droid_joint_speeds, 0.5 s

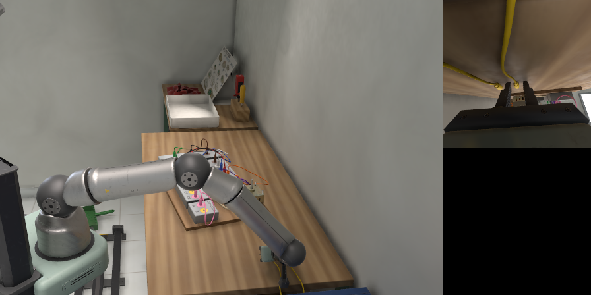R joints 56 68 -3 66 54 74 46, 506 -419 875, 52 58 -63, -74 67 0, 25. Torso joints 579. Base. Camera -536 -977 1805, 72 54 -43, 62 -79 5

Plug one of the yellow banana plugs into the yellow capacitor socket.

[0.00, 0.00, 0.00, 0.00, 0.00, 0.00, 0.01, 1.00, 0.000, 0.000, 0.000, 0.000]
